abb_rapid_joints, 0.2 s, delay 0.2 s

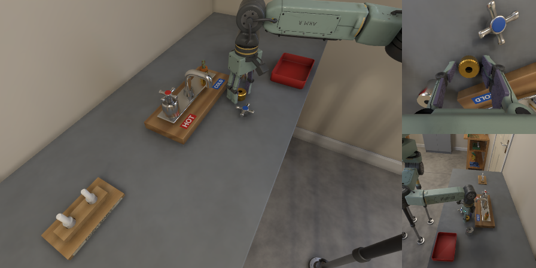R joints 77 94 -89 100 -85 91 -137, 688 -234 782, 0 0 -100, 34 94 0, 54. Torso joints 573. Base. Camera 445 286 1243, 40 -50 -77, -80 -60 -3
MoveAbsJ [76.9,94.3,-88.5,99.5,-85.4,90.6,-137.2], vmax, fine, tool0;
g_MoveTo 54.3;
Set_torso [573.4];
Set_base [0.0,0.0,0.0];

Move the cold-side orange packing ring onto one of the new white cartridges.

MoveAbsJ [76.9,95.0,-87.8,99.4,-84.6,91.2,-137.2], vmax, fine, tool0;
g_MoveTo 54.2;
Set_base [-0.1,0.0,0.0];
